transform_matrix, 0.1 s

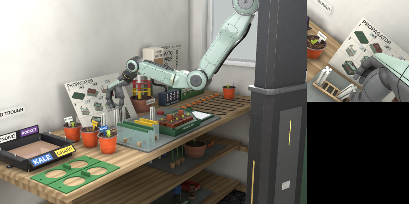R 650 361 153, 0 0 -100, 94 34 0, 35, tips 19 29 149, 30 83 150, 8 83 150, -14 48 79. Camera -1167 1240 684, 83 -51 -25, -52 -85 -1
matrix: -0.339 0.941 0.000 0.650 0.941 0.339 0.000 0.361 0.000 0.000 -1.000 0.153; gripper: 0.035; thumb: 0.019 0.029 0.149; index: 0.030 0.083 0.150; middle: 0.008 0.083 0.150; ring: -0.014 0.048 0.079

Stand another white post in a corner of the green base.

matrix: -0.348 0.938 0.000 0.650 0.938 0.348 0.000 0.361 0.000 0.000 -1.000 0.139; gripper: 0.028; thumb: 0.019 0.034 0.149; index: 0.030 0.079 0.150; middle: 0.008 0.078 0.150; ring: -0.014 0.048 0.080
